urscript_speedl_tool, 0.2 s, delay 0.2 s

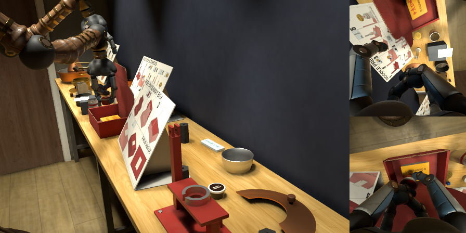R -338 408 1448, 0 100 -2, 50 2 87, 0, tips 0 17 153, 31 0 186, 0 -24 111, -31 0 186. L -363 227 1667, 25 96 15, -67 29 -68, 0, tips 0 -17 151, 83 0 179, 0 24 112, -82 0 179. Base. Camera 566, -2 34 94, 100 6 0

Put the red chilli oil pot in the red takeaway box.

speedl(in_tool([-0.002, -0.002, 0.004, 0.00, 0.00, 0.00]), a=5) # right
rq_move(255) # right
set_thumb([0.000, 0.000, 0.000]) # right
set_index([0.000, 0.000, 0.000]) # right
set_middle([0.000, 0.000, 0.000]) # right
set_ring([0.000, 0.000, 0.000]) # right
speedl(in_tool([-0.001, -0.002, -0.002, 0.01, -0.01, -0.01]), a=5) # left
rq_move(255) # left
set_thumb([0.000, 0.000, 0.000]) # left
set_index([0.000, 0.000, 0.000]) # left
set_middle([0.000, 0.000, 0.000]) # left
set_ring([0.000, 0.000, 0.000]) # left
set_base([0.000, 0.000, 0.00])
